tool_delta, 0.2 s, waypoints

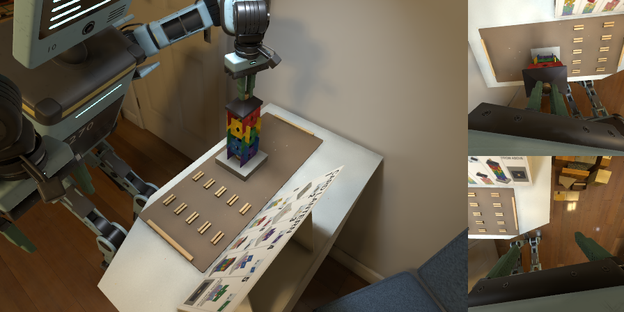R -273 415 264, 0 100 0, -43 0 -90, 110. L 45 473 701, 1 100 0, -84 1 -54, 16. Base. Camera 757, 2 72 69, 100 -3 0

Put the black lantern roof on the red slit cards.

R500500500 L498500501500504499484
